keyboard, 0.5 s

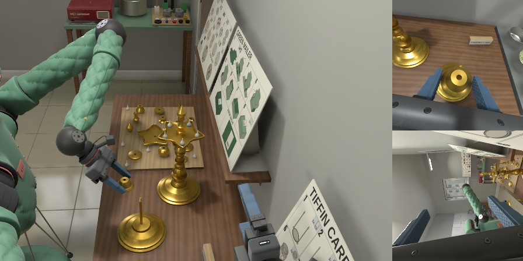R 123 554 497, -20 -7 98, 14 98 10, 110. L -181 864 874, 71 70 -8, -11 0 -99, 56. Camera 1087, 3 59 80, 100 -5 0

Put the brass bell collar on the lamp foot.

R> r1 w1 L> a2 f8 s8 x10
